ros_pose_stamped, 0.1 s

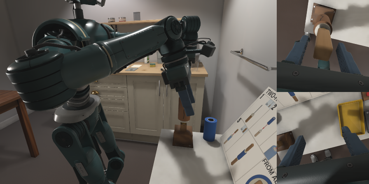R 455 -320 1092, 33 -7 -94, -22 -98 0, 72. L 484 -70 1099, 0 0 -100, -12 -99 0, 56. Base. Camera 365 -767 1291, -11 94 -34, 99 10 -4
right_pose: {position: {x: 0.4549, y: -0.3198, z: 1.0922}, orientation: {x: 0.980, y: -0.107, z: 0.168, w: 0.017}}
right_gripper: {position: 0.0720}
left_pose: {position: {x: 0.4840, y: -0.0700, z: 1.0995}, orientation: {x: -0.998, y: 0.060, z: 0.002, w: 0.000}}
left_gripper: {position: 0.0558}
base: {forward: 0.0000, left: 0.0000, turn_left: 0.000}

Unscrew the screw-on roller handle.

right_pose: {position: {x: 0.4548, y: -0.3199, z: 1.0922}, orientation: {x: 0.980, y: -0.107, z: 0.168, w: 0.017}}
left_pose: {position: {x: 0.4831, y: -0.0703, z: 1.0951}, orientation: {x: -0.998, y: 0.061, z: 0.002, w: 0.000}}
base: {forward: -0.0001, left: 0.0002, turn_left: 0.000}
